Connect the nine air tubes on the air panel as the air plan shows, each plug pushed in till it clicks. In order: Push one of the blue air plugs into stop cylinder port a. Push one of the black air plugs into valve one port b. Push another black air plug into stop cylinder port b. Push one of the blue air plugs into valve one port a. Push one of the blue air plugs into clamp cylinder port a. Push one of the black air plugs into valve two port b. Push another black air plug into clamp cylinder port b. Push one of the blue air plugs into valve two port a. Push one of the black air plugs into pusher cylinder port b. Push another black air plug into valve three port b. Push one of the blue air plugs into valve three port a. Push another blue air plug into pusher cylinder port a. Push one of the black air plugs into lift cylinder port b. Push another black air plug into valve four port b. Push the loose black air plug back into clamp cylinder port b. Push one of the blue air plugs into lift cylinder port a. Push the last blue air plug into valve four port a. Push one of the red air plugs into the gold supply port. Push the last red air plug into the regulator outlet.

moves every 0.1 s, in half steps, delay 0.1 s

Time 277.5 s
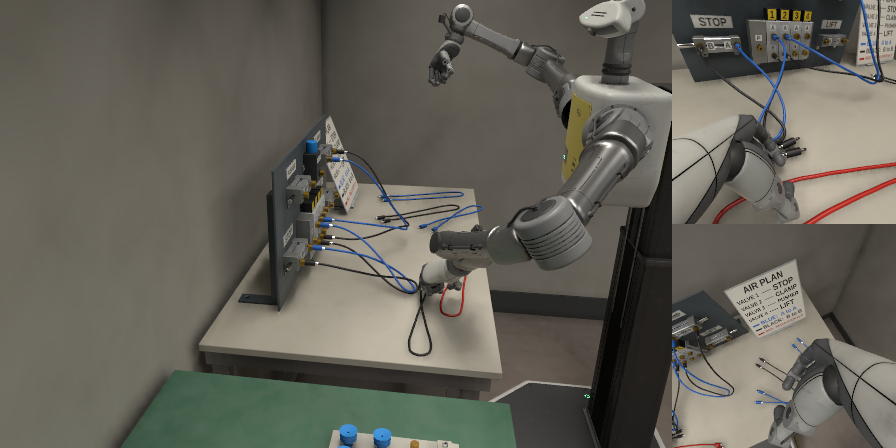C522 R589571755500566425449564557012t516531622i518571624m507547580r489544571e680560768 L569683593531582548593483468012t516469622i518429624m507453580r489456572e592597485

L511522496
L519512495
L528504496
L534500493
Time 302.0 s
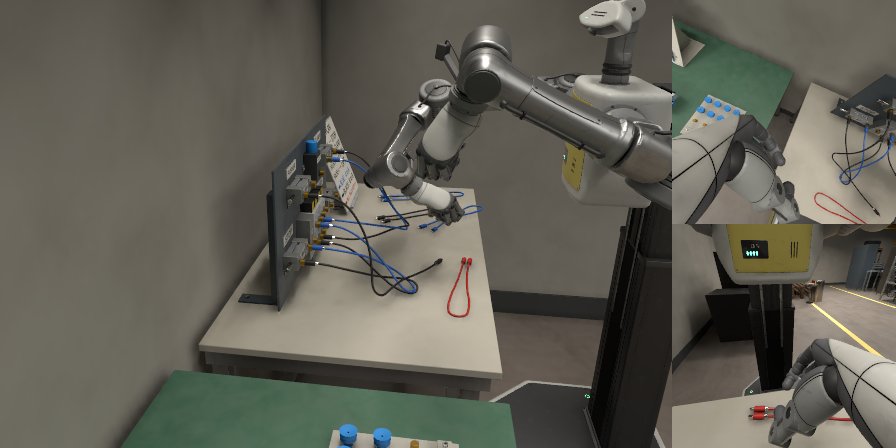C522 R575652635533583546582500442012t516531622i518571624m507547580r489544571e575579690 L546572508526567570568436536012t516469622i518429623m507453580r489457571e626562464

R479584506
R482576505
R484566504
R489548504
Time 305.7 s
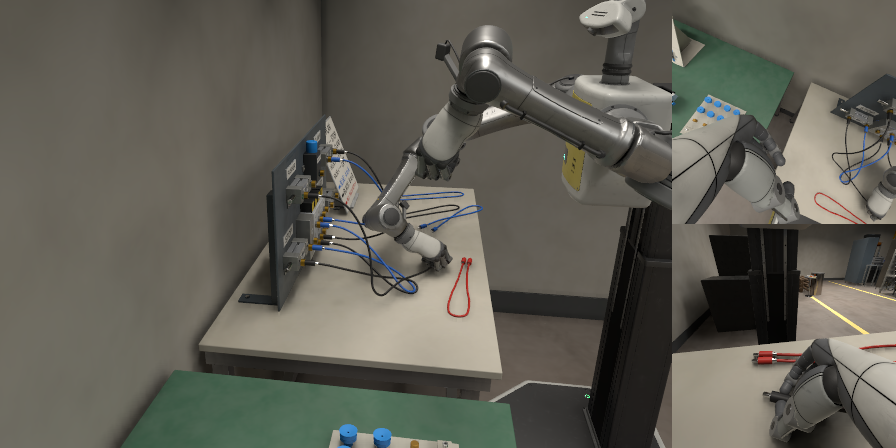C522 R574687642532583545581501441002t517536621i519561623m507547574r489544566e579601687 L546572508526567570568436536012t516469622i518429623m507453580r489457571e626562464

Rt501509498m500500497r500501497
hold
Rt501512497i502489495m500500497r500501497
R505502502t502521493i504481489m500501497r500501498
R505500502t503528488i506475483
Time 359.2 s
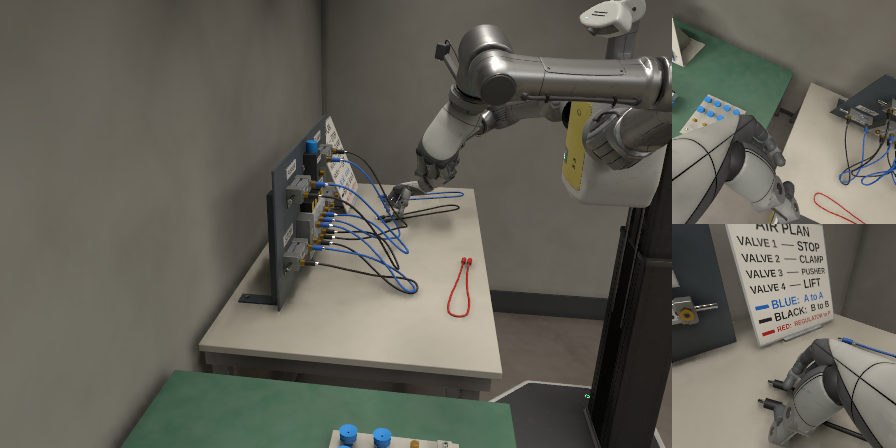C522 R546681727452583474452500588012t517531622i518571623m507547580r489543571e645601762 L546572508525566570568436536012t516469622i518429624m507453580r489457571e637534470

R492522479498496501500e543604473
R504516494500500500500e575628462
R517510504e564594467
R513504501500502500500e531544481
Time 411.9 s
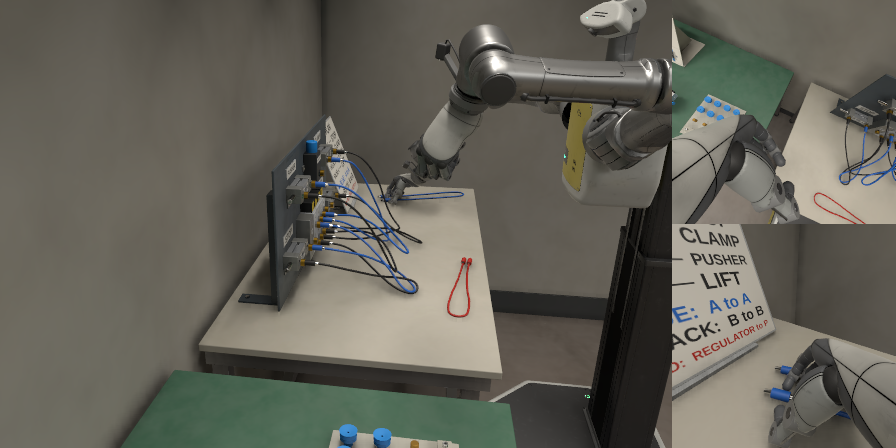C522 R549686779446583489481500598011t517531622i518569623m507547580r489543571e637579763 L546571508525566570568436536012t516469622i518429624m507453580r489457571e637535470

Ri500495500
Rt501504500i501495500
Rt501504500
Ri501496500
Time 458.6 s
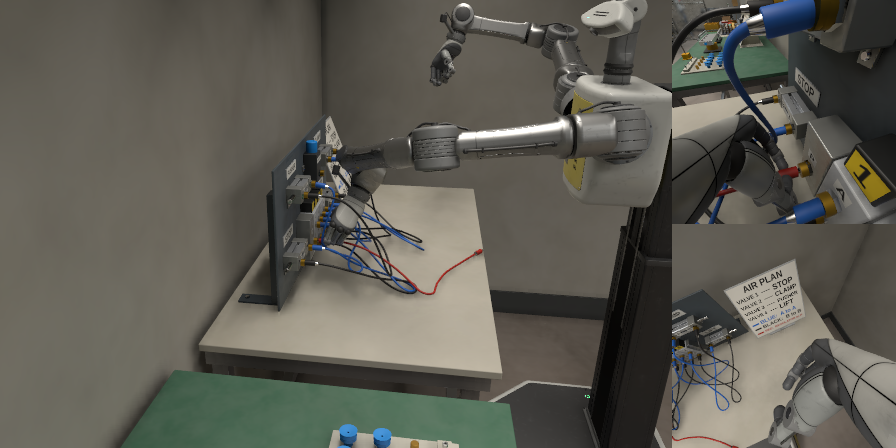C522 R590571754500566425449564557012t516531622i518571624m507547580r489543571e687540763 L491661626454586523517483597000t518462621i519440623m507451568r489454560e554581571

Lt503473488
Lt503473488
Lt503473488
L483504500t503473488
L485504499t503473488
L487506501t503473488
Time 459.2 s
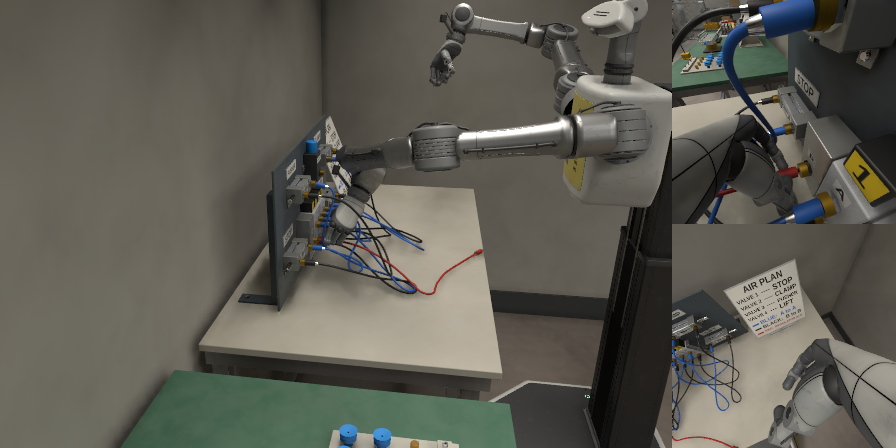C522 R590571754500566425449564557012t516531622i518571624m507547580r489543571e687540763 L491661626454586523517483597001t518462621i519440623m507451568r489454560e554582571

L491508499t503473488
L489508500t503473488
L492506501t503473488
L491504499t503473488
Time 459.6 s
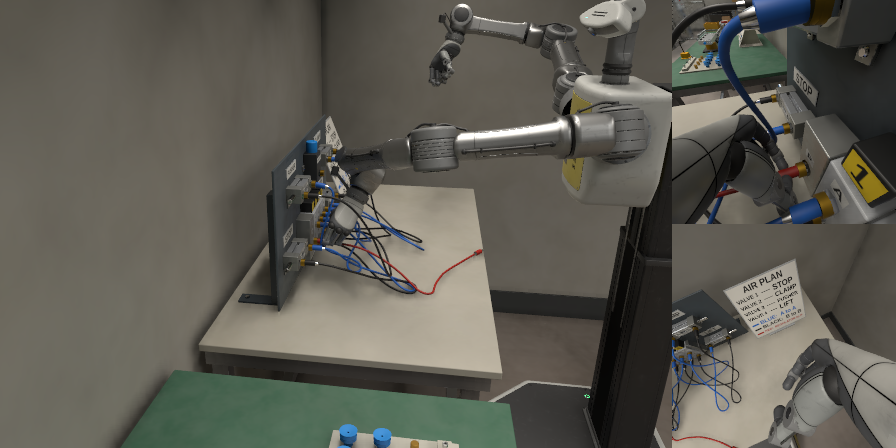C522 R590571755500566425449564557012t516531622i518571624m507547580r489543571e687540763 L490662626453585523517483597000t518462621i519440623m507451568r489454560e554582571

Lt503473488
Lt503473488
Lt503473488
Lt503473488
L496502500t503475489i505523485m500500501r500500501
L499500498t501487496i502511494m500501505r500502505
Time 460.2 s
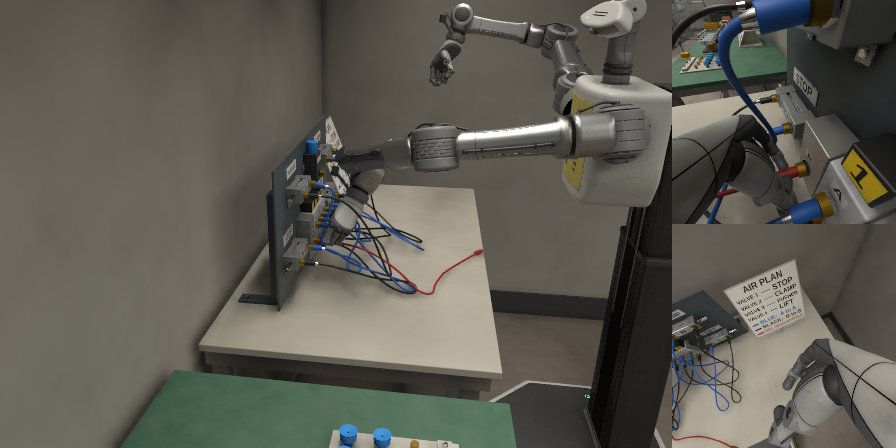C522 R590571755500566425449564557012t516531622i518571624m507547580r489543571e687540763 L490662626453585523517483597000t518462621i519440623m507451568r489454560e554582571

L499498498t499502500i499495499m500501506r500502508
Lt499507501i499490501m500501510r500500508
L503500497t499508501i499489501r500501506
L511500496t499508501i499490501r500501504
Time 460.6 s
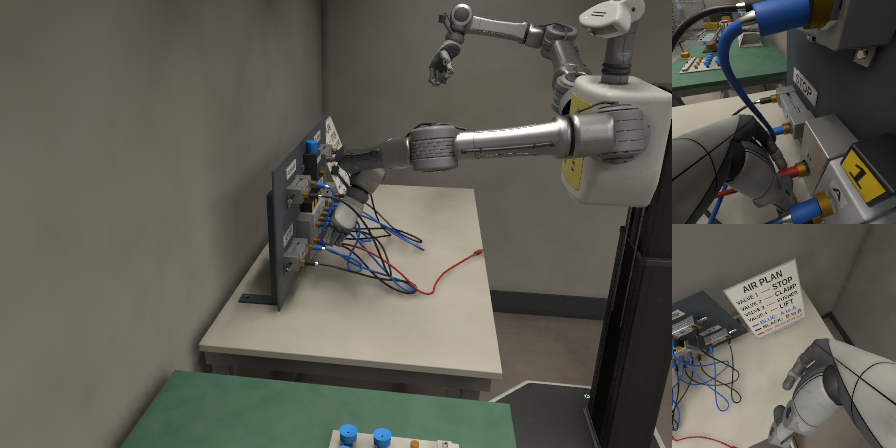C522 R589571755500566425449564557012t516531622i518571624m507547580r489543571e687540763 L490662626453585523517483597008t517466622i518432623m507453578r489455569e554581570

L521496494i499494501m500500502
L532490488t499505501m500500502
L544482481
L555470477i499500500
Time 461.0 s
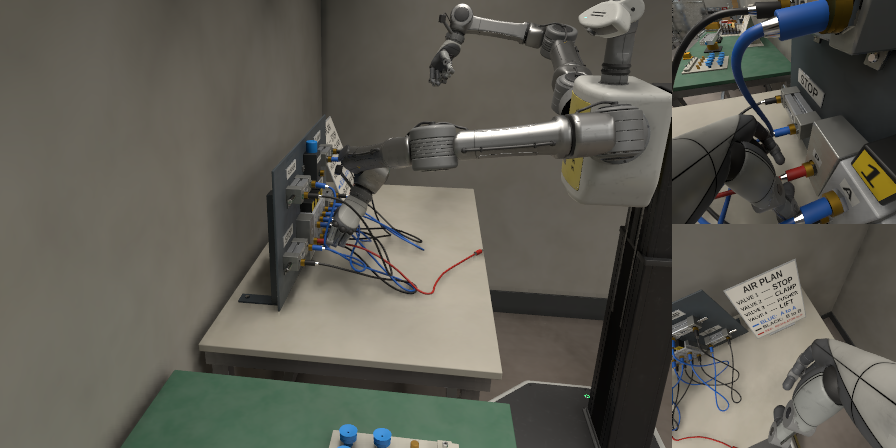C522 R589571755500566425449564557012t516531622i518571624m507547580r489543571e687540763 L496660624453585523517483597016t516472623i518426624m507453580r489456571e553579565

L564454484t500501500
L569442495t500498500i499501500
L569434512t501497500i500502500
L570432526
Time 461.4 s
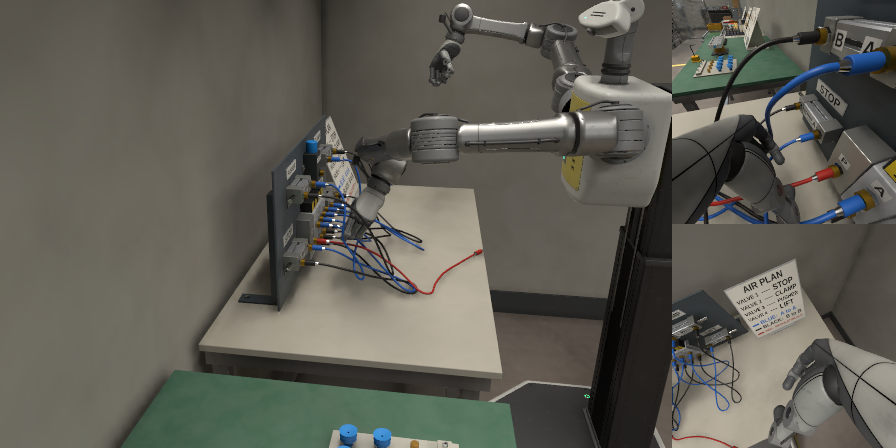C522 R590571754500566425449564557012t516531622i518571624m507547580r489543571e688540763 L507651622453585524517483597016t516472623i517426624m507453581r489456571e552571560

L574430536i500502500
L576434537i500502500
L582438530e505448536
L588444522500504500500e509428535
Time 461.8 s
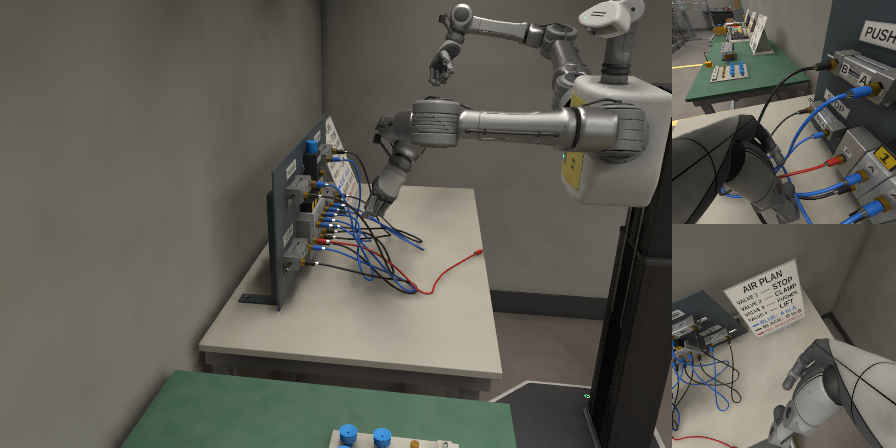C522 R589571755500566425449564557012t516531622i518571624m507547580r489543571e688540763 L523637629453585524517483597013t516470623i518429624m507453581r489456571e553561565

L589454515500510500500e511432528
L587464509499518498500e509452518
L575476505499526496500
L559486503499532498500
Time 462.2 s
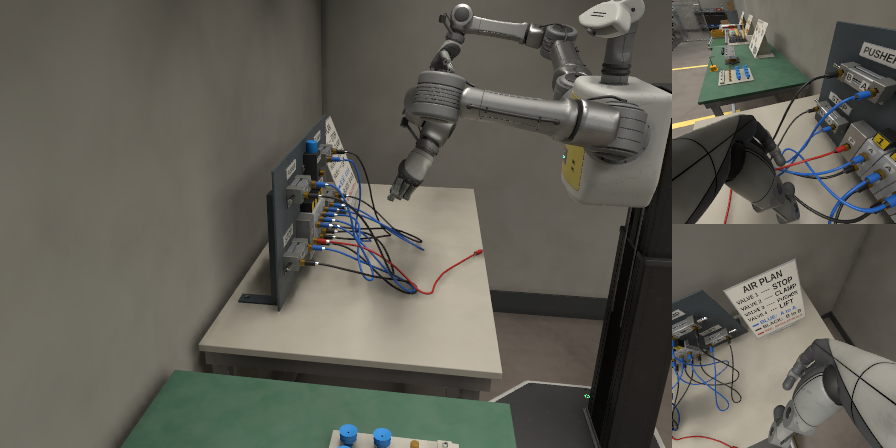C522 R590571755500566425449564557012t516531622i518571624m507547580r489543571e687540763 L540628633455585528526483595013t516470623i518429624m507453581r489456571e555550568

L541496501499530498500
L526498501500522500500
L515498501500514500500
hold
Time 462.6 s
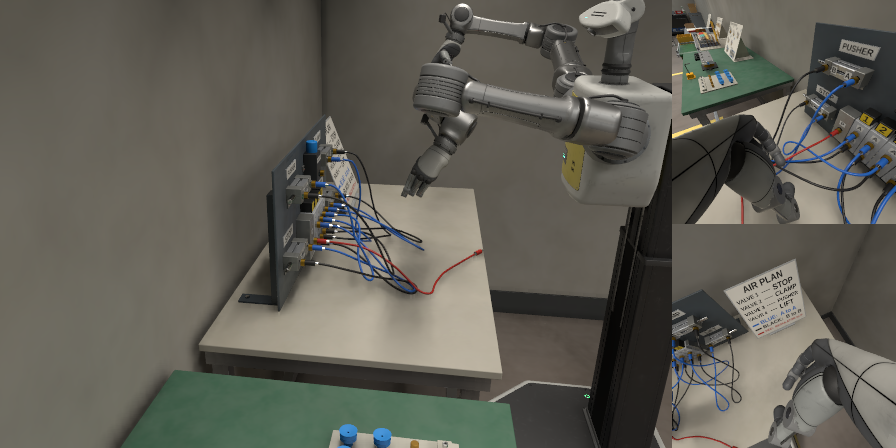C522 R589571754500566425449564557012t516531622i518571624m507547580r489543571e687540763 L548627634462585536544483588013t516470623i518429624m507453581r489456571e555548567

hold
hold
L508500499500506500500
L518502502498514501500
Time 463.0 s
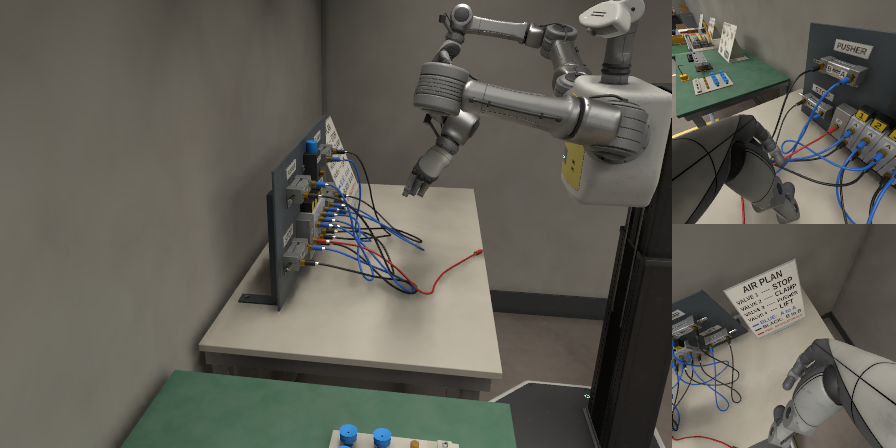C522 R589571755500566425449564557012t516531622i518571624m507547580r489543571e687540763 L549628634463585537546483587013t516470623i518429624m507453581r489456571e555548566

L531504507499524503500
L541508512499532503500
L551514515499544503500
L558520516498552505500
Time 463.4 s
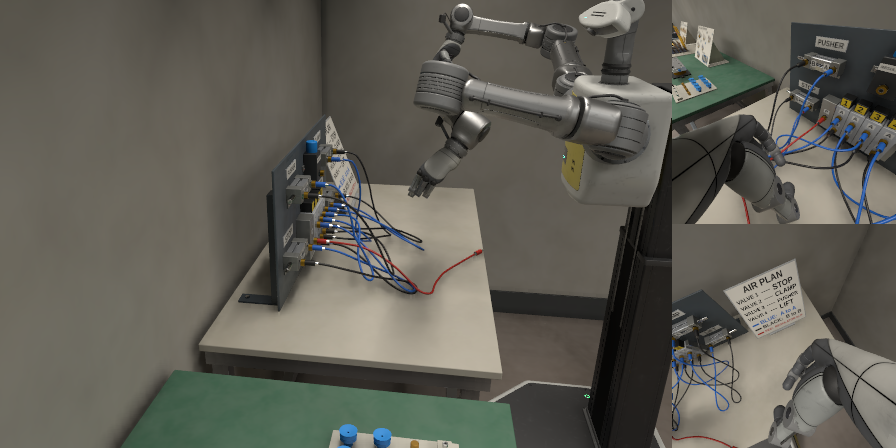C522 R590571755500566425449564557012t516531622i518571624m507547580r489543571e687540763 L557630637471585543565485574013t516470623i518429624m507453581r489456571e555547568

L560524517498554505500
L561528519500556504500
L559532520500556504500
L558534518500556504500
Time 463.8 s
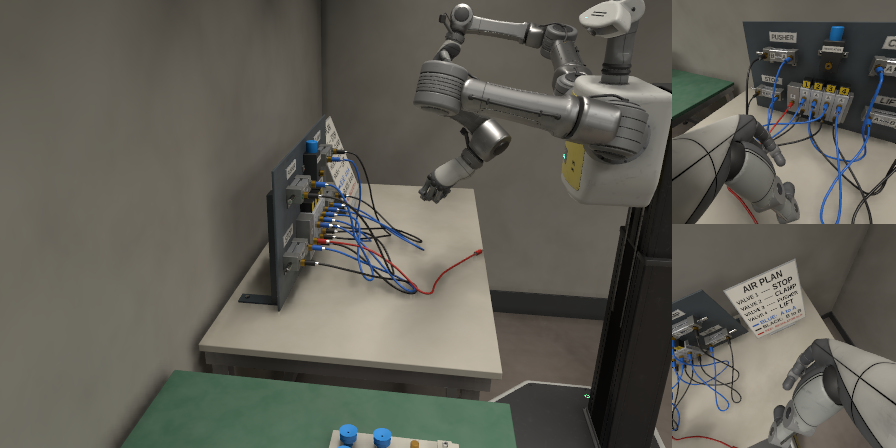C522 R590571755500566425449564557012t516531622i518571624m507547580r489543571e687540763 L570636642486585551590489542013t516470623i518429624m507453581r489456571e555549571

L556536517501556504500
L553540516502556506500e499518509
L551542517502554506500e497518508
L551544517501556504500e498520505
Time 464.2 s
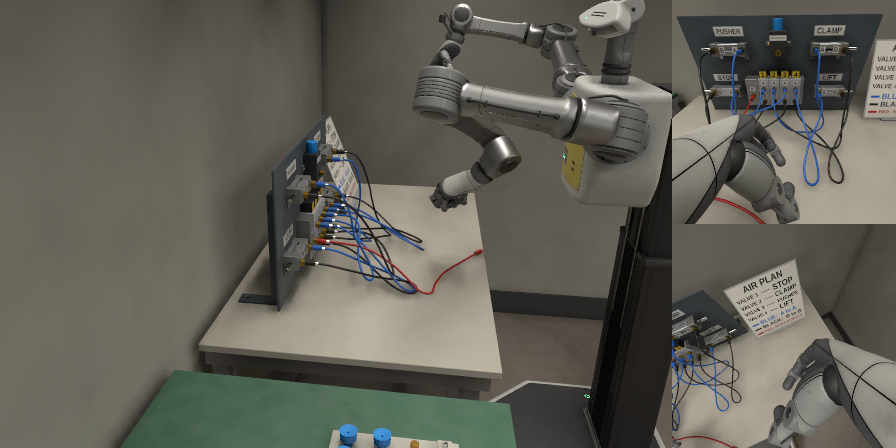C522 R589571755500566425449564557012t516531622i518571624m507547580r489543571e687540763 L583646647507585553600493498013t516470623i518429624m507453581r489456571e555552573

L550546517503556503500e496522500
L547550516504556505500e496528501
L540550515504554505500
L537550513505552502500e487578443
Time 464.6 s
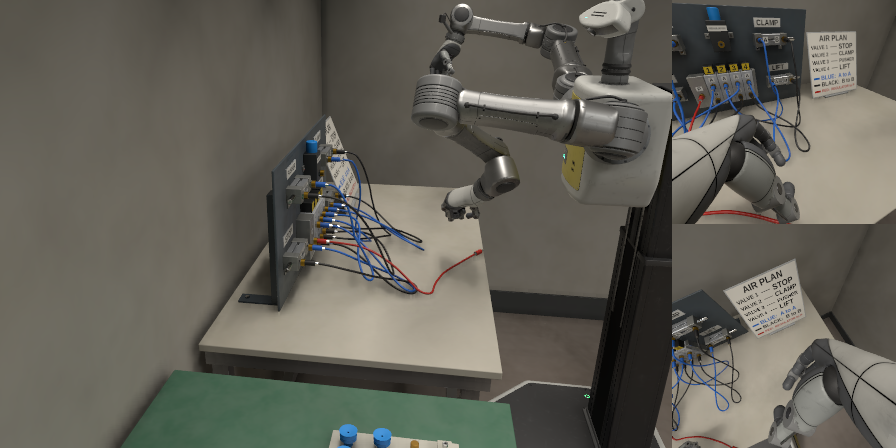C522 R590571755500566425449564557012t516531622i518571624m507547580r489543571e687540763 L592655650522584549593496464013t516470623i518429624m507453581r489456571e554558574

L532554511504550500500e487634387
L524560508505548502500e497642386
L517558504507540502500e507604424
L515552505504532500500e509572458
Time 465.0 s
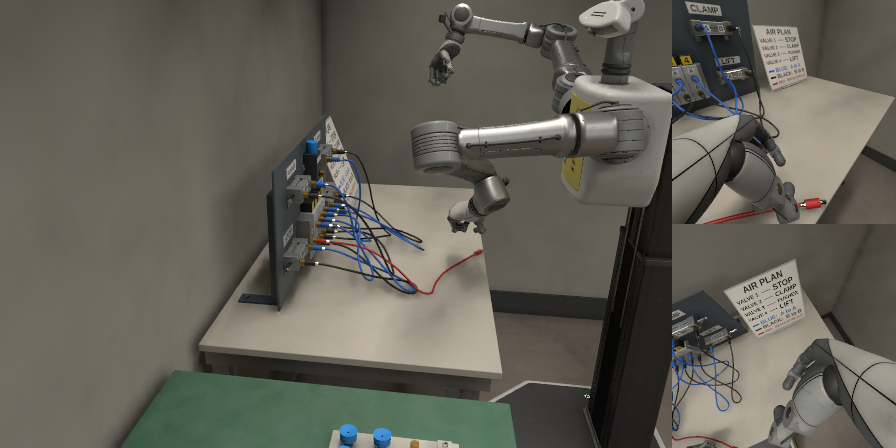C522 R589571754500567425449564557012t516531622i518571624m507547580r489543571e687540763 L598667652537584541575499434013t516470623i518429624m507453581r489456571e553582556

L511538506503522501500e507546480
L505526502502512499500e505526492
L499514498502504499500e503514492
L499506496
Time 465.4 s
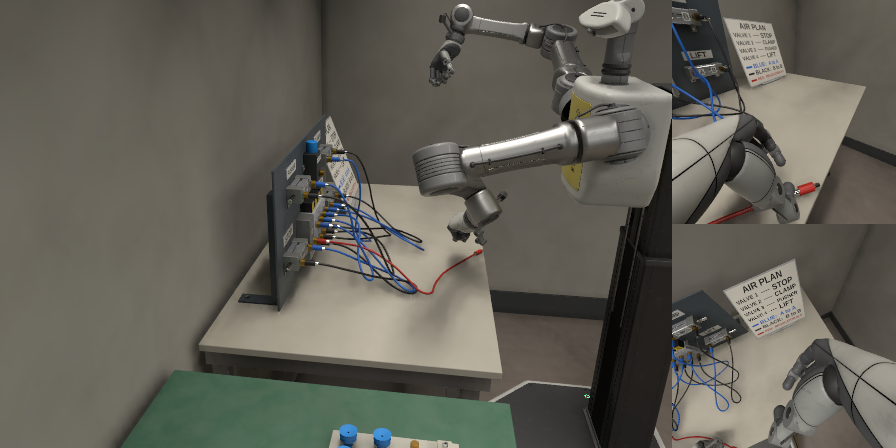C522 R589571755500566425449564557012t516531622i518571624m507547580r489543571e687540763 L600673653541583537567500426013t516470623i518429624m507453581r489456571e555589553

hold
hold
hold
hold
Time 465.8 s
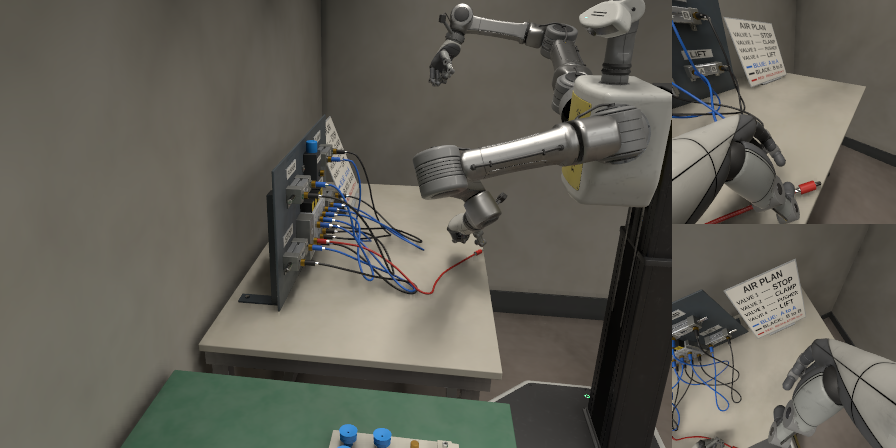C522 R589571755500566425449564557012t516531622i518571624m507547580r489543571e687540763 L600673653541583538568500426013t516470623i518429624m507453581r489456571e555589552

L508510503
L517522511e509542507
L525532516e515562505
L528538517e520572503
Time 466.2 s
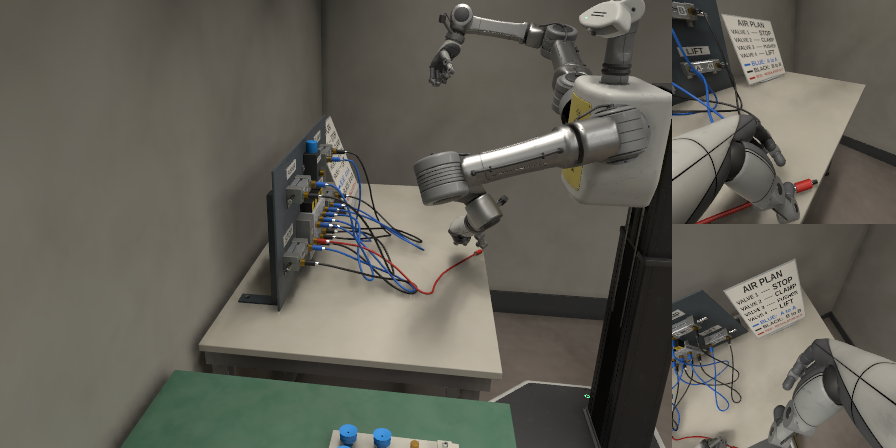C522 R589571755500566425449564557012t516531622i518571624m507547580r489543571e687540763 L603678656541583538568500426013t516470623i518429624m507453581r489456571e556597553

L523536515e521566498
L514530509e519552495
L506522504e516538492
L504520500e514532492
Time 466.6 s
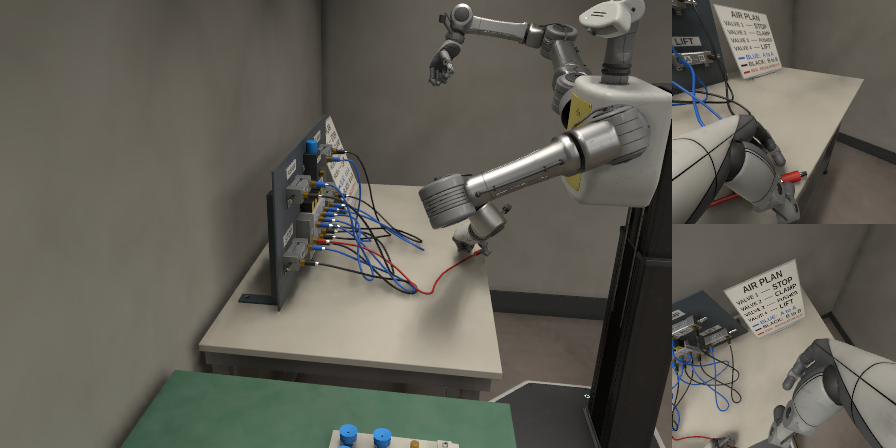C522 R589571755500566425449564557012t516531622i518571624m507547580r489543571e687540763 L606684658541583537568500426013t516470623i518429624m507453581r489456571e560608552

L504516499e510524494
L504512499e507516497
Le504510499
Lt500498500i500502500
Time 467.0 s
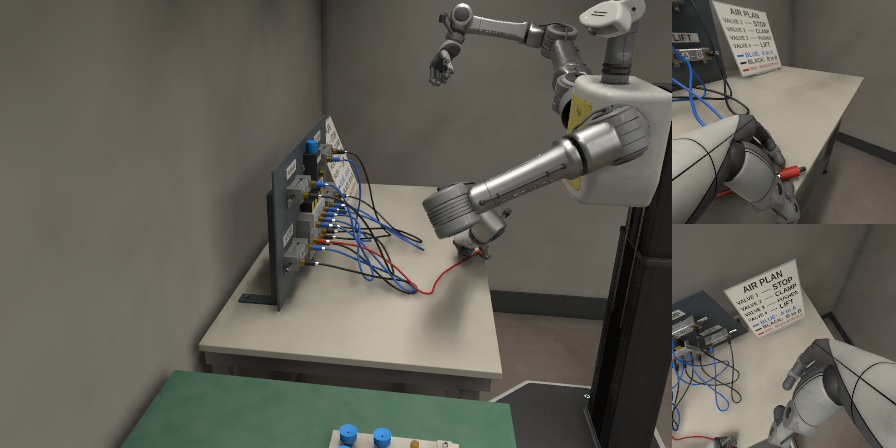C522 R590571754500566425449564557012t516531622i518571624m507547580r489543571e687540763 L606686658541583538568500426012t516469622i518429624m507453581r489456571e562611551

Lt501496500i501505500
hold
Lt500496501i500504501
Lt500497501i500504501
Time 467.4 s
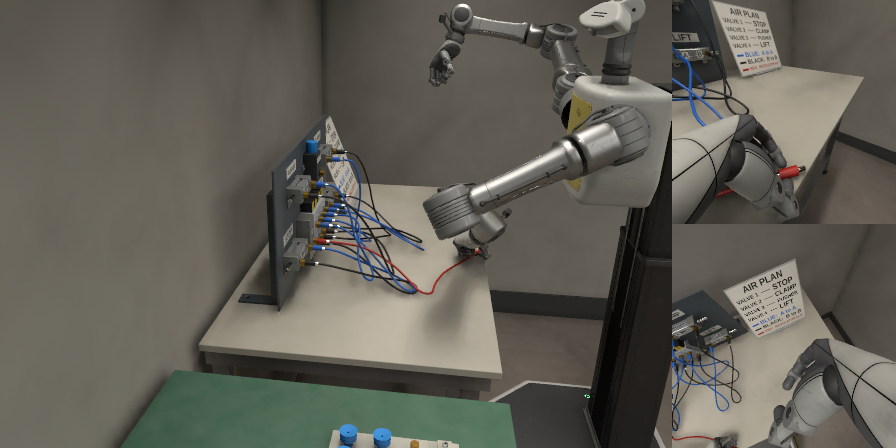C522 R590571754500566425449564557012t516531622i518571624m507547580r489543571e687540763 L606686658541583538568500426006t517466622i519434623m507453581r489456571e562612551

Lt500497501i500504501
Lt500496500i500505500
L501506497t500501500i499500500
Lt500497499i500503498m500500499
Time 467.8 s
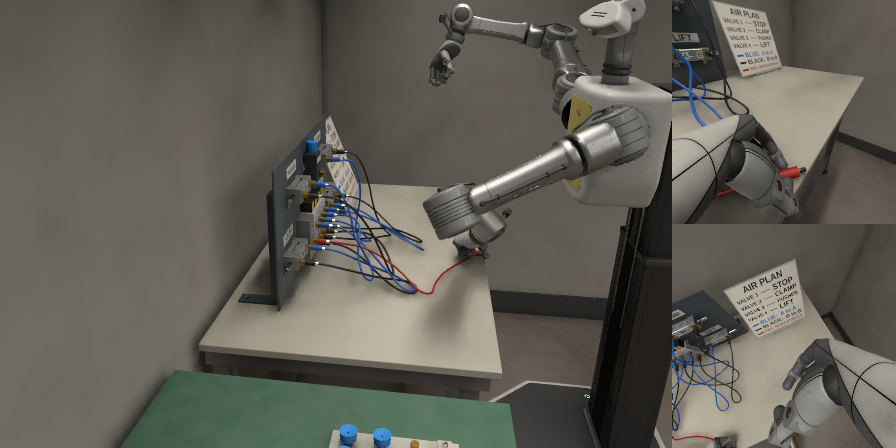C522 R590571755500566425449564557012t516531622i518571624m507547580r489543571e687540763 L606686659541583538568500426003t517464622i519437624m507453581r489456571e562612551

Lt500494498i501506497m500500496r500500497
Lt501491498i502509496
Lt500492498m500500496r500500497
Lt500492498i501507497m500500497r500500497
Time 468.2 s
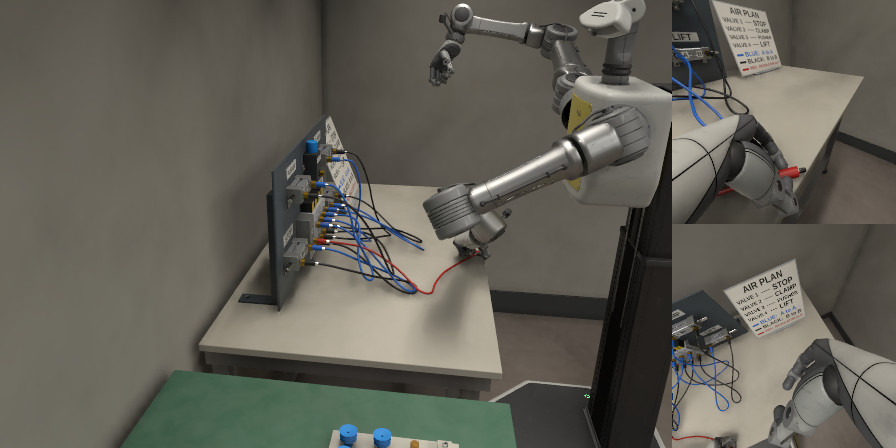C522 R590571754500566425449564557012t516531622i518571624m507547580r489543571e687540763 L606687658541583538568500426001t518463621i520439623m507453576r489456568e562612551

Lt500492498m500500497r500500497
Lt500492499m500500497r500500497
Lt501489498i502510496m500500497r500499497
L499502498t502480493i504518490m500500497r500499497e503506497
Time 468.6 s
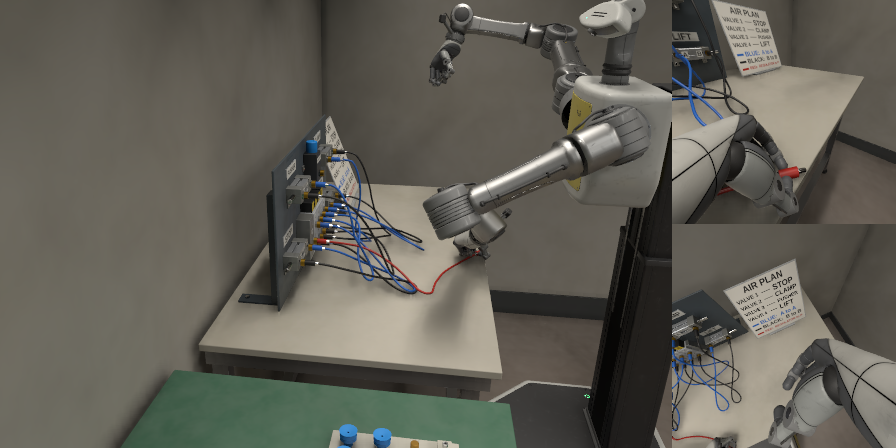C522 R590571754500566425449564557012t516531622i518571624m507547580r489543571e687540763 L606687658541583538568500426001t518463621i519439623m507452572r489456564e562612551

L499498498t502474488i505524484m500500497e505510492
L499490498500498500500t503474488m500500497r500499498e506512489
L499480498500496500500t503473488i506525484m500499497r500499498e508510486
L500462496500490500500t502478491i504520488e509514479
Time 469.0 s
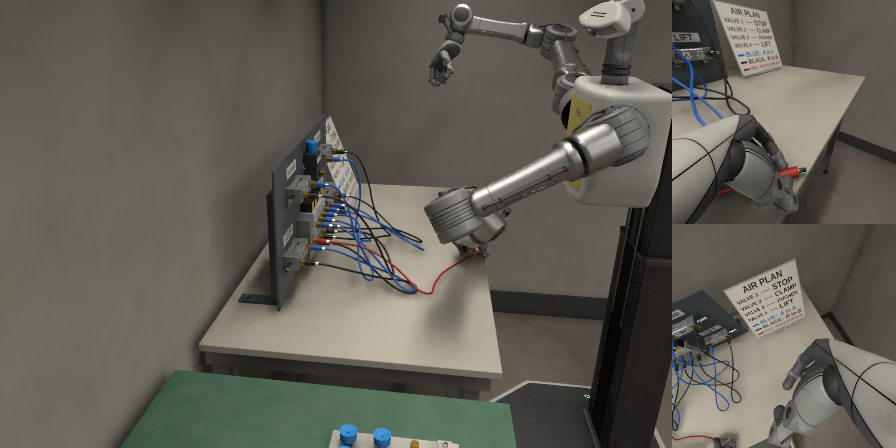C522 R589571755500566425449564557012t516531622i518571624m507547580r489543571e687540763 L606685658541583538569500427000t518462621i519439622m507452569r489455562e563614549

L499448496500484500500t501483494i503516492m500499498r500499498e512518476
L494432496499474498500t501487496i503512494m500499498
L488416496499466496500t501484494i503515492r500499499
L480406493496458495500t502481492i504518489m499500500
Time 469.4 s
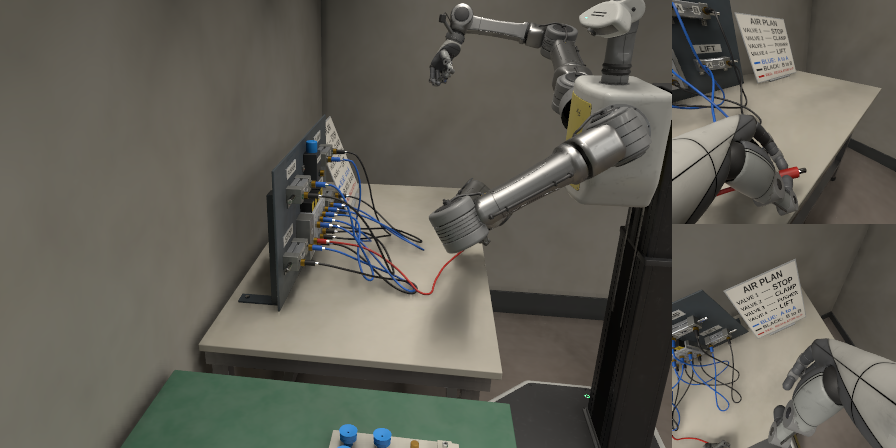C522 R590571754500566425449564557012t516531622i518571624m507547580r489543571e687540763 L604671658535583544580498440001t518462622i521439623m507451567r489454560e565617545

L471400492493450492500t502478490i502521487m500500501e487484528
L460398492493446492500t503476489i503523485e478468543
L454400492495446491500t503473487i505525483e476460548
L445404491496446491500t503473487e480462542
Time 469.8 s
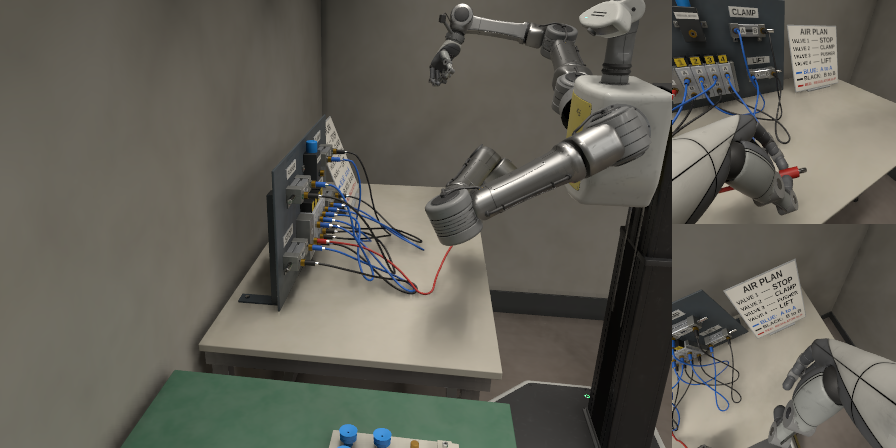C522 R590571755500566425449564557012t516531622i518571624m507547580r489543571e687540763 L595650657522583551596490474000t518462622i519439623m507451567r489453560e562611551

L436410490496446491500t503472486i505525483e483464539
L427418488496446491500t503472486e477444535
L423424489498446490500t503472486e467406530
L415430490498446490500t503472486e466382522
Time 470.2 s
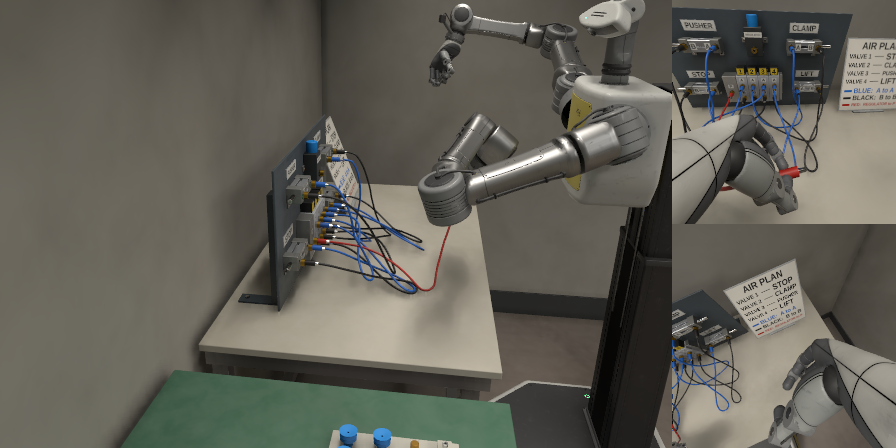C522 R589571754500566425449564557012t516531622i518571624m507547580r489543571e687540763 L580634655508583555598482512000t518461622i520439623m507451567r489453560e557599557

L408434490498446490500t503472486e472372515
L405442487501446491500t503472486e481384507
L403450488503446490500t503472486e491406505
Re492500501 L399458489505446490500t503472486e495430504
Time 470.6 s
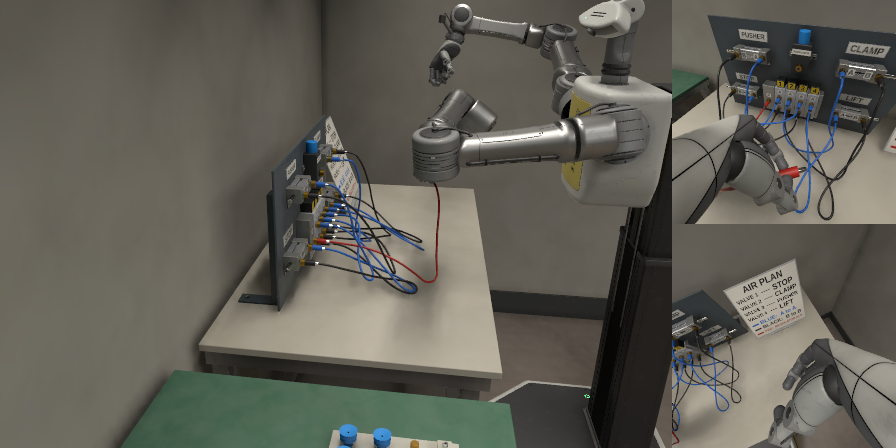C522 R589571755500566425449564557012t516531622i518571624m507547580r489543571e687540763 L559622653493582556584475548000t518461622i520439623m507451567r489453560e553576558

L396466491505446492500t503472486e496458506
L394474492505446492500t503472486e498468516
Re496498501 L393478494506446493500t503472486e502466521
L395488495506448493500t503472486
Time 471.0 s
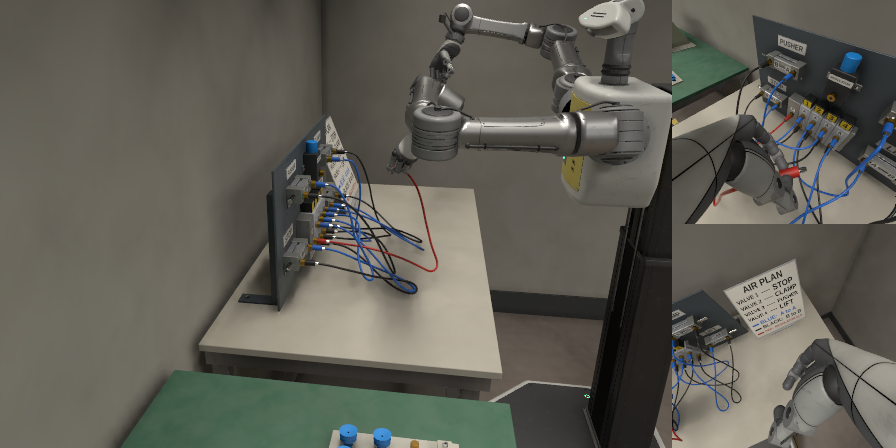C522 R589571755500566425449564557012t516531622i518571624m507547580r489543571e687540763 L536616651477581553557467575000t518461622i520439623m507451567r489453560e553567560

L396496497509448495500t503472486
L401504500509452496500t503472486
L408510501507458497500t503472486
L422514502506468500500t503472486
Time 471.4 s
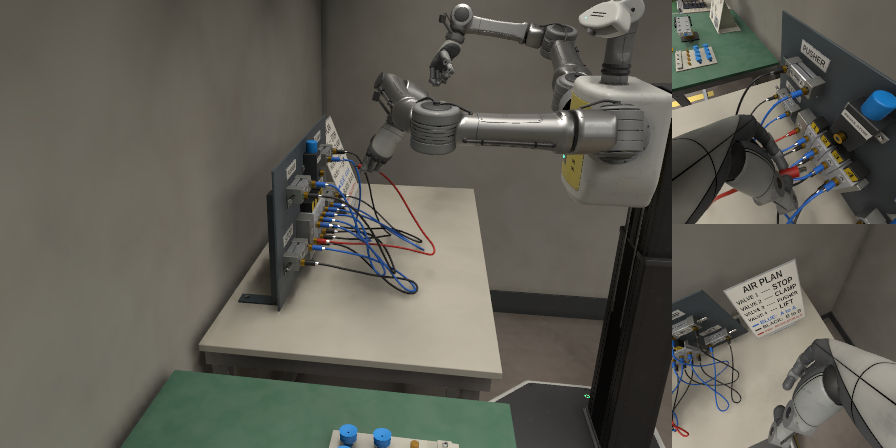C522 R589571755500567425449564557012t516531622i518571624m507547580r489543571e687540763 L514617651463580547527461588000t518461622i520439623m507451567r489453560e553568567

L437514503504478500500t503472486
L454512503504488500500t503472486
L467510502503494501500t503472486
L479508502t503472486
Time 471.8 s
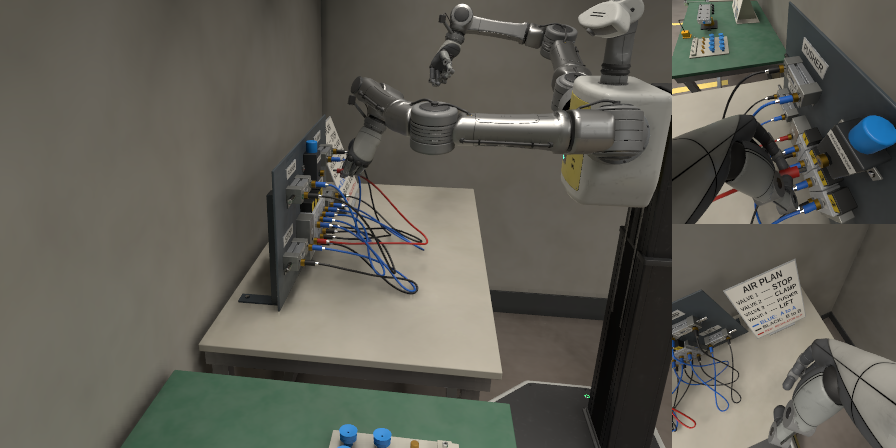C522 R589571755500566425449564557012t516531622i518571624m507547580r489543571e688540763 L503620652458579545516458589000t518461622i520439623m507451567r489453560e554570572

L489504500501498502500t503472486
L495502498t503474487i505524485
Lt502480491i503519490m500500499
Lt501485494i502514493m500500498r499499499
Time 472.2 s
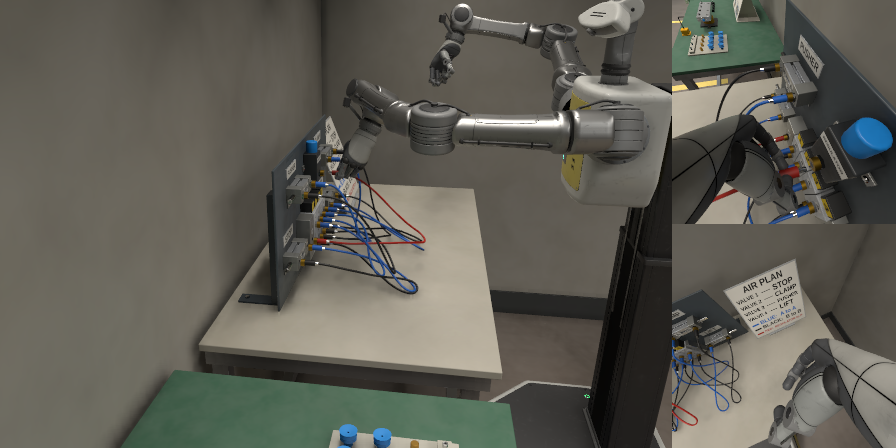C522 R589571755500566425449564557012t516531622i518571624m507547580r489543571e688540763 L500621653457579544516458589000t518461622i520439623m507451567r489453560e554570573

Lt501487495i502512494m500500499
Lt501487495r499500500
Lt501487495m500500501r500500501
L504496499
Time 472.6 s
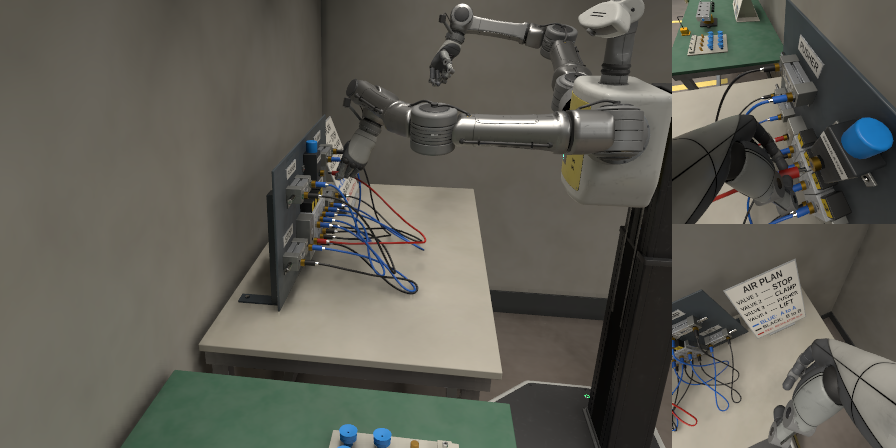C522 R589571755500566425449564557012t516531622i518571624m507547580r489543571e688540763 L501621653457579545516458589001t518462622i519439624m507451567r488453559e554570573

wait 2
L503498497
hold
Lt501487495r500501500
Lt501487495
Lt501487495
Lt501487495
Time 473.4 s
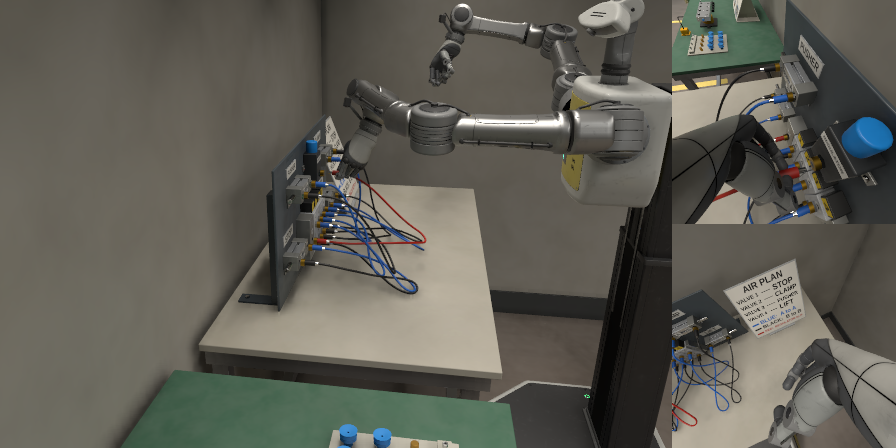C522 R589571755500566425449564557012t516531622i518571624m507547580r489543571e688540763 L501620653457579545516458589001t518462622i519439624m507451567r489453560e554570573

Lt501487495
Lt501487495
Lt501487495
Lt501487495
Lt501487495
L500498496t501487495
L496500495t501487495
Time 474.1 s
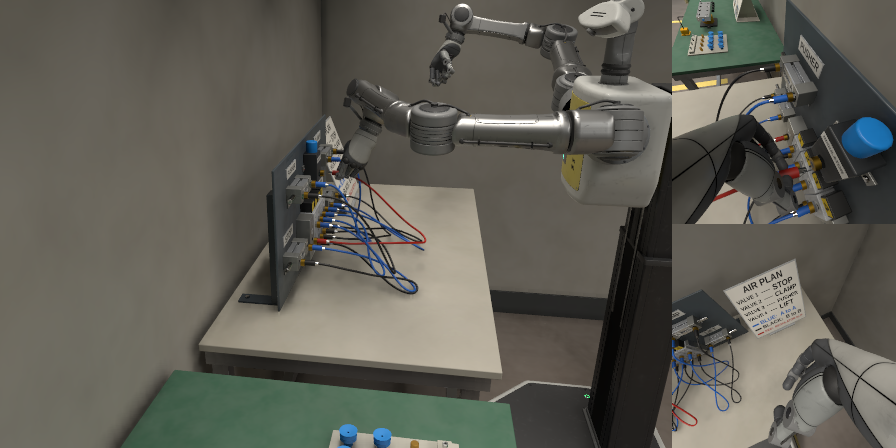C522 R589571755500566425449564557012t516531622i518571624m507547580r489543571e688540763 L501620653457579545516458589001t518462622i519439624m507451567r489453560e554570573

L492500495t501487495
L490500495t501487495
L490498497t501487495
L491498499t501487495
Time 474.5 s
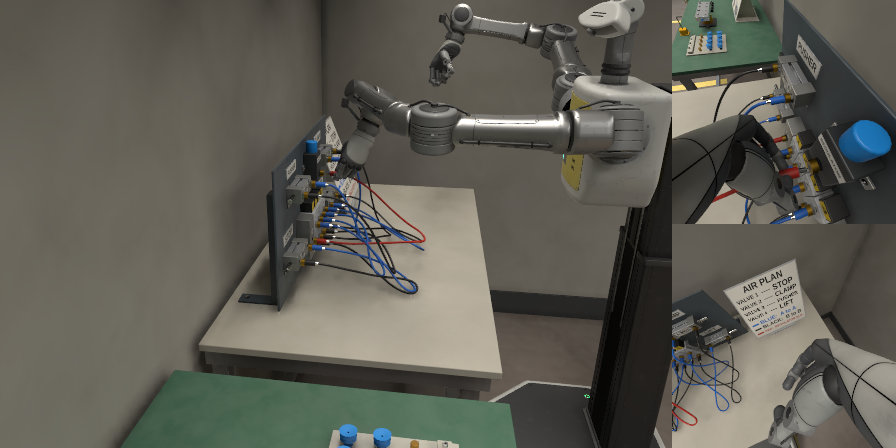C522 R589571755500566425449564557012t516531622i518571624m507547580r489543571e688540763 L498621652457579545516458589001t518462622i519439624m507451567r489453560e554570574

L493498498t501487495
L497498499t501487495
L499496498t501487495
Lt501484494i503515492m500501501
